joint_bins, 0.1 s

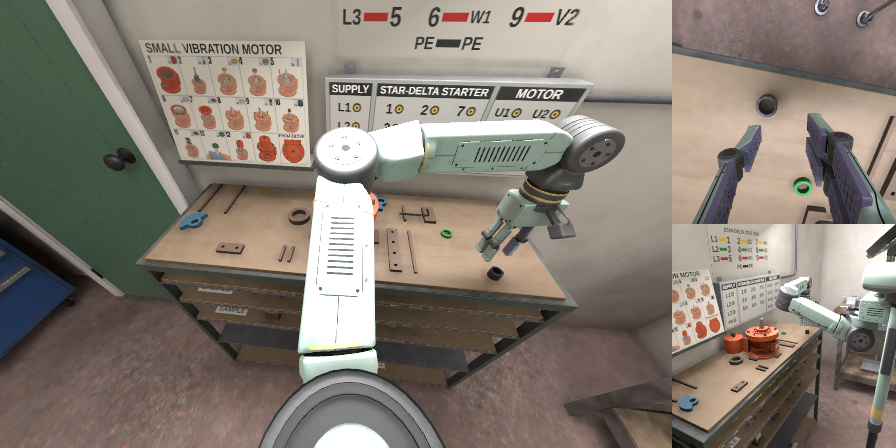R joints -14 112 84 96 67 94 83, 626 -304 102, -1 2 -100, -22 97 2, 46. Torso joints 621. Base. Head 9 43. Camera 238 13 495, 72 11 -68, 15 -99 0

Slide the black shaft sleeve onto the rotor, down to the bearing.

132 126 131 128 131 125 126 98 128 128 128 128 128 128
